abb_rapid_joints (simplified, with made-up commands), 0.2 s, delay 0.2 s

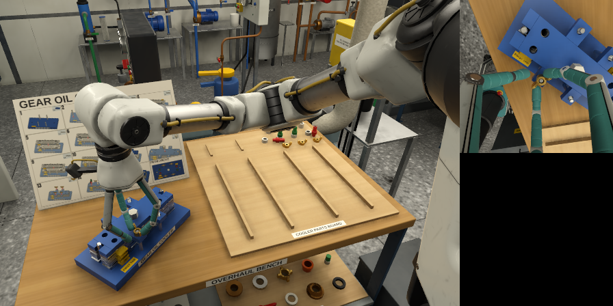R joints 35 43 -43 114 57 -106 158, 503 -247 946, -1 1 -100, -31 -95 -1, 24, tips 0 -18 200, 16 10 200, -15 9 199. Torso joints 498. Base. Camera 244 213 1483, 9 -82 -56, -99 -12 1
MoveAbsJ [35.1,43.4,-43.4,114.2,57.1,-105.9,158.0], v10, fine, tool0;
g_MoveTo 23.6;
Set_thumb [0.0,-18.0,199.8];
Set_index [16.0,9.7,200.3];
Set_middle [-15.3,9.3,199.4];
Set_torso [498.0];
Set_base [0.0,0.0,0.0];

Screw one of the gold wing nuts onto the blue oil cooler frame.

MoveAbsJ [33.8,42.4,-41.6,114.3,55.5,-106.9,168.1], v40, fine, tool0;
g_MoveTo 22.4;
Set_thumb [0.0,-18.2,199.8];
Set_index [14.9,10.6,199.2];
Set_middle [-13.6,7.4,198.7];
Set_base [0.1,0.1,0.0];
